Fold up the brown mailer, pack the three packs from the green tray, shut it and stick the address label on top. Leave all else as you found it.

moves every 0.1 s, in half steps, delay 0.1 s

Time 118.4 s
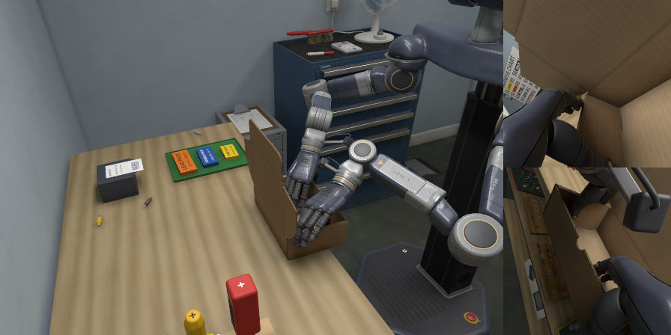C533 R530669461497600496451495413096t516488623i521605624m505607626r487606622l472605602e553628563 L528659410483590460580536548096t529513623i518395624m504394625r487393622l472396602e606640383

Rm499492501 L503502497495508498500i505498500
L501508498492506508500t480497499i505499500
L501508498492504508500t480497498i505500500
Lt480496498
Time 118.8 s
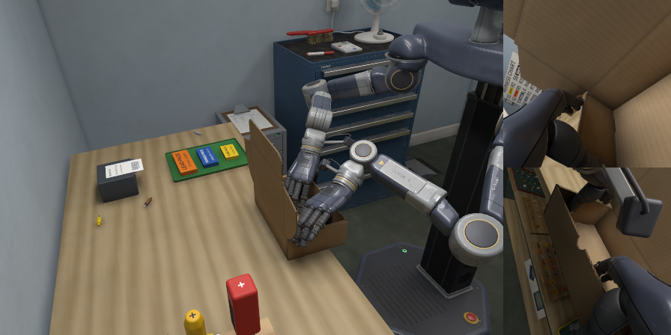C533 R531669461498600496451496413096t516488623i521605624m505607625r487606622l472605602e553628563 L528659410480588457579540546096t517513623i520392623m504394625r487393622l472396602e607640383

Rm499491502 Lt481496498i505502501
Lt482496498
Rm498491503 Lt481496498i505503501
L502506495496506498500t481495498i505504502
hold
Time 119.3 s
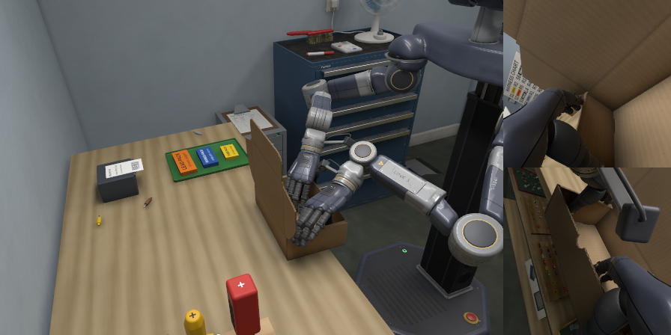C533 R531669461498600496452496412096t516488623i521605624m505607625r487606622l472605602e553628563 L528659410480588456578541547096t516512623i521392623m504394625r487393622l472396602e607641384

Rm498491502 Lt483495499i505504502
Rm497490502
L502506496498504499500t484495499i504505502
L500504500503492503500t485495499i504505502
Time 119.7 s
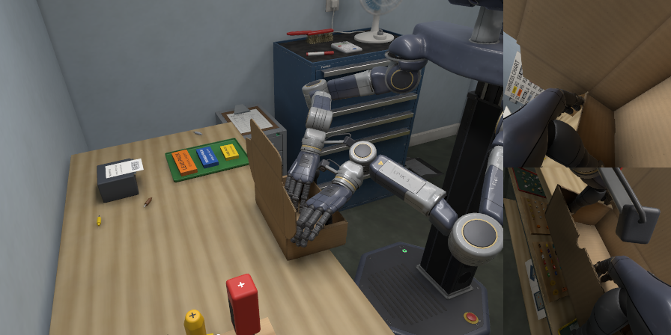C533 R531669461498600496452496412096t516488623i521605624m504607625r487606622l472605602e553628563 L528659410480588456578541547096t515512623i522393624m504394625r487393622l472396602e606641384

L498496504508482506500i504505502e482500516
L499476506515484505500i503506502
L503454508520494500500i501505502
L507446505522508494500t498498500i498500500
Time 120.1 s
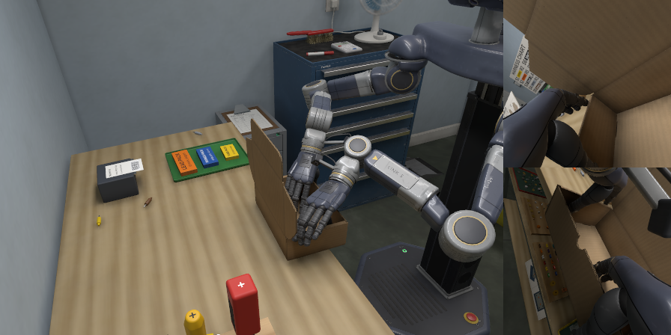C533 R531669460498600496452496412096t516488623i521605624m504606625r487606622l472605602e553629563 L528654411482592464570537561096t502509622i525398626m504394625r487393622l472396602e602640387

L511450500522518490500t503499501i496497499
L512458499521524487500t506502501i497496499
L512468499519528487500t507503501i498497499e518488475
L512482499513532490500t510504500e525494472
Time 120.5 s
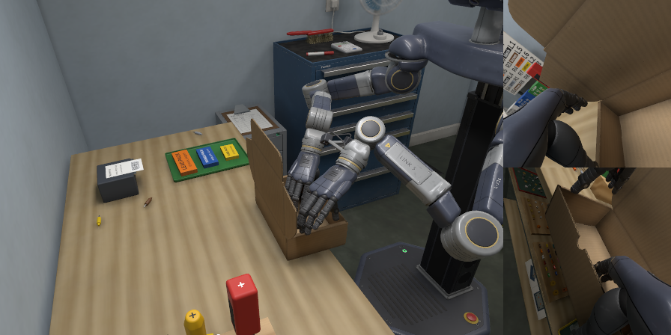C533 R531669460498600496452496412096t516488623i521605624m504606625r487606622l472605602e553628563 L531645412486597482582521553096t507510623i522396625m504394625r487393622l472396602e605637382

Rm498491503 L512492497505534493500
L513496495502534495500
L511500494502536496500
L511502494500536496500
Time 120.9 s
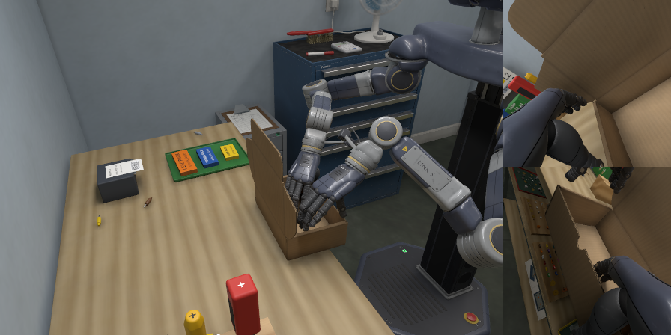C533 R531669461498600496452495412096t516488623i521605624m504606626r487606622l472605602e553628563 L533644411486598488594516529096t515512623i521394624m504394625r487393622l472396602e612639377

L510502493500536496500
Rm498492502 L510502493502536496500
L508502491502536496500
L507504490500536496500e529498484
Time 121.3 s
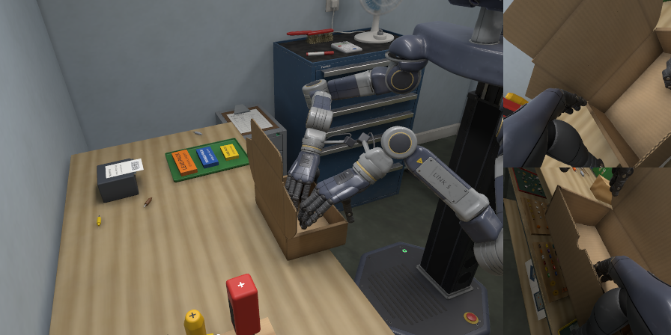C533 R531669461498600496452495412096t516488623i521605624m504606626r487606622l472605602e553629563 L535644410487599492599513502096t515512623i521394624m504394625r487393622l472396602e620641374

L507504490500536496500
Rm499492501 L505504489500534496500
L505506489502534496500
L504506486502536496500
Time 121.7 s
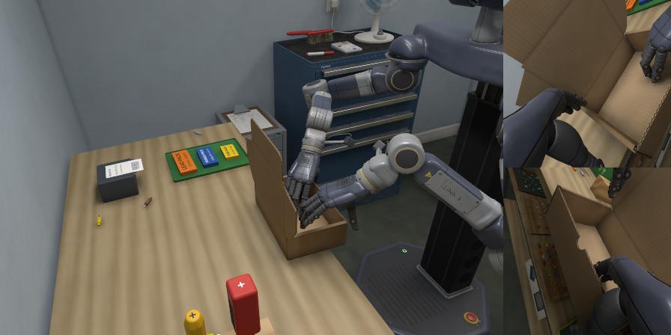C533 R531669460498600496452496412096t516488623i521605624m504606625r487606622l472605602e553628563 L537646407488599496596510475096t515512623i521394624m504394625r487393622l472396602e624640372

L502508486500536496500
L500508485500536496500
L501510487500532496500
L501522492501518498500
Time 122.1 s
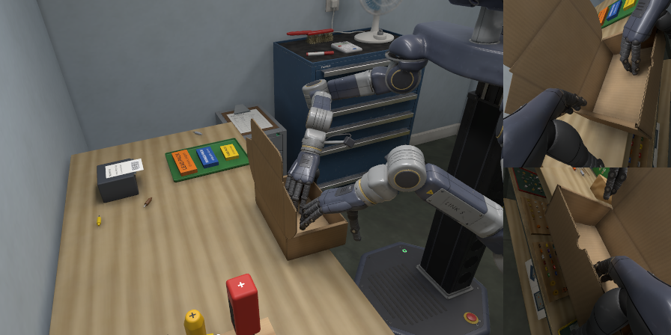C533 R531669460498600496452496412096t516488623i521605624m504606625r487606622l472605602e553628563 L537648404491600499586507450096t515512623i521394624m504394625r487393622l472396602e625639371

L501534498500506500500
L500536500
Rm498493503 L501534503e511512505
L499544502
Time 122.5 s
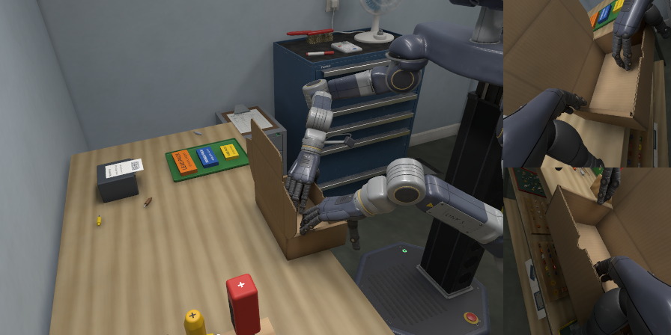C533 R531669461498600497452496412096t516488623i521605624m504607625r487606622l472605602e553628563 L537652404488599500585510448096t515512623i521394624m504392624r487393622l472396602e628643372

L500550500m500502502
Rm499491502 L499550502m500503503
Rm500490502 Lm500505504
L495546502m501506505
